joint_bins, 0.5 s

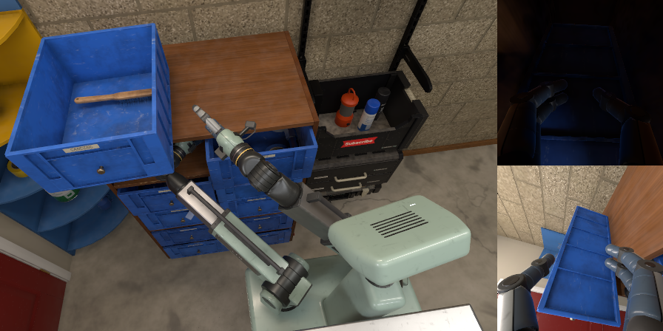R joints -69 136 179 133 56 10, 409 348 1374, 85 52 0, 18 -30 -94, 76, tips 0 -48 146, 12 46 147, -12 46 147. L joints 43 107 138 86 -81 107, 634 389 1103, 80 -60 -1, 1 -1 100, 38, tips 0 28 146, 12 -27 146, -12 -26 147. Torso joints 434. Camera -186 284 2017, 55 -4 -84, -13 -99 -4

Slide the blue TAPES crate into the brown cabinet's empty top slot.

128 128 129 128 128 128 154 128 128 128 128 128 128 128 128 128 158 132 115 137 93 85 97 128 133 128 128 124 128 128 125 127 128
